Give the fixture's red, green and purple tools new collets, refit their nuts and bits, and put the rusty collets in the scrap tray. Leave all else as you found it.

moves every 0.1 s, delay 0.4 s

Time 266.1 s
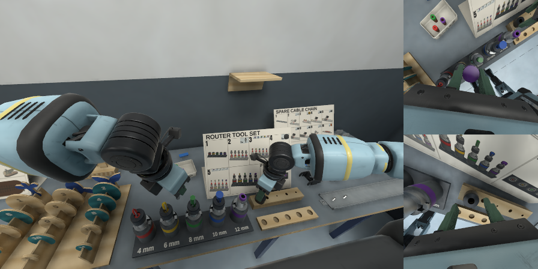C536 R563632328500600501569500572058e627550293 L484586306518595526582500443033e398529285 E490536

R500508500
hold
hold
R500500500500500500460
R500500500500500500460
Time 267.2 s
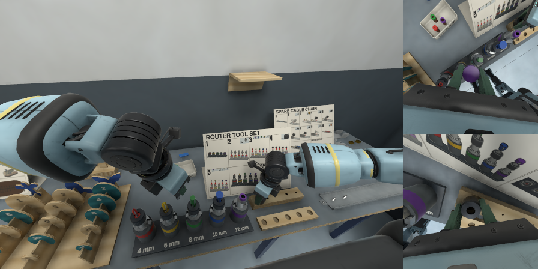C536 R562642328500600501569500572040e625554295 L484586306518595525582500443033e398529285 E490536

R500479500
R500477499
R500482499
R500491500
hold
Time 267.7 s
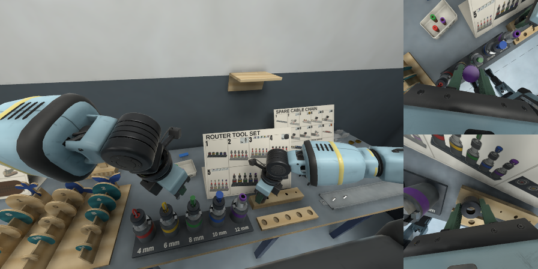C536 R563638328500600501569500572040e626553294 L484586306518595525582500443033e398529285 E490536

hold
R497490499500499500500e499493501
R493479497500497500500
R483471492500496500500
R473468487499496500500
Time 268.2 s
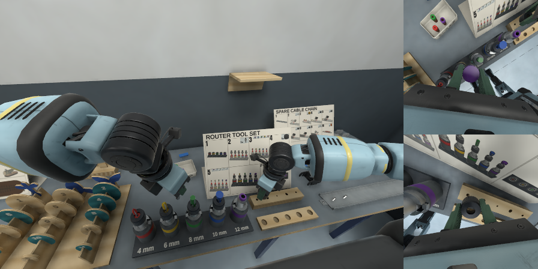C536 R563632328500600501569500572040e627550292 L484586306518595525582500443033e398529285 E490536

R468468484500495500500
R465470483500495500500
R464471483500495500500e477482519
R466475483499495500500e475482519
R475491487499495500500
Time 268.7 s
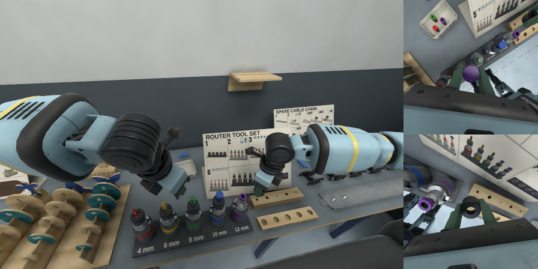C536 R554619324500600501565500576040e625546295 L484586306518595526582500443033e398529285 E490536

R485506493500496500500
R494508498
R499503499
hold
hold
